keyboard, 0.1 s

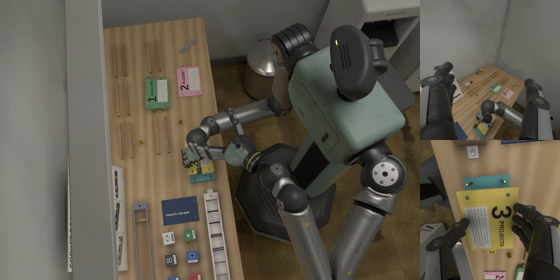R -55 1677 512, 1 100 -1, -99 1 -15, 80, tips 0 -48 145, 23 49 147, 0 49 147, -23 49 147. L -2 1135 435, -71 24 67, 68 -4 73, 126, tips 0 76 145, 23 -74 147, 0 -74 147, -23 -74 147. Base. Camera 1758, -1 94 33, 100 1 0

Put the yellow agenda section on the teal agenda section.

R> d2 f2 s7 x14
